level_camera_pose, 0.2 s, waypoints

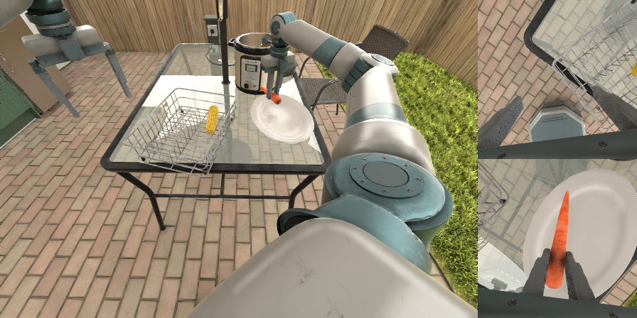R 150 443 761, 0 100 0, 91 0 41, 27. L -378 289 460, 0 100 0, 72 0 70, 128. Camera 596, 0 76 65, 100 0 0
R538611440500600500591500541027 L405572365500600500572500570128

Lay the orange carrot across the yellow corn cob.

R525608440500600500580500559016
